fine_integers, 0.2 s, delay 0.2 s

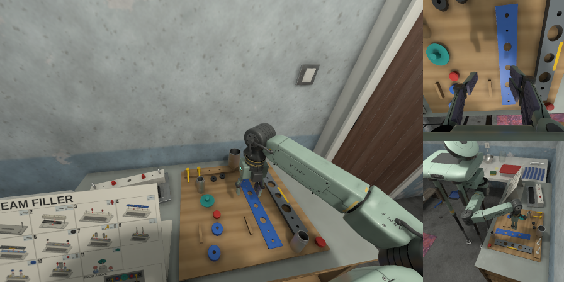R 586 -209 887, 0 0 -100, -6 -100 0, 64. Base. Head -9 34. Camera 244 -13 1361, 82 -12 -55, -15 -99 0
58574,-20885,88665,-31369,923,1,6418,0,0,0,-1501,5879

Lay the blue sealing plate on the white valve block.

57678,-24074,87636,-31456,-648,37,6418,-10,-17,1,-1501,5879
